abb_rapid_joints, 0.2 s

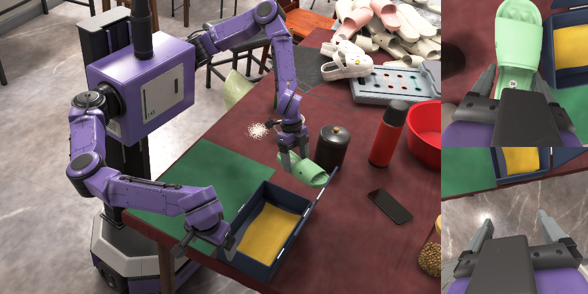R joints 92 46 106 58 -34 -130 -34, 608 -337 212, -3 29 -96, 99 13 0, 92. L joints 132 29 37 103 -59 -50 56, 571 157 115, 34 -8 -94, -24 -97 0, 72. Torso joints 593. Base. Camera 1013 -896 1114, -44 62 -65, 79 61 4
T_ROB_R: MoveAbsJ [92.1,45.7,106.2,58.2,-33.7,-130.2,-34.1], vmax, fine, tool0;
T_ROB_R: g_MoveTo 91.9;
T_ROB_L: MoveAbsJ [132.5,29.3,37.1,103.2,-59.0,-50.0,56.3], vmax, fine, tool0;
T_ROB_L: g_MoveTo 72.0;
Set_torso [593.3];
Set_base [0.0,0.0,0.0];

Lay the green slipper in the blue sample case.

T_ROB_R: MoveAbsJ [92.0,45.7,106.3,58.2,-33.8,-130.1,-34.1], vmax, fine, tool0;
T_ROB_L: MoveAbsJ [132.8,30.5,43.0,106.2,-56.2,-52.7,46.8], vmax, fine, tool0;
T_ROB_L: g_MoveTo 68.1;
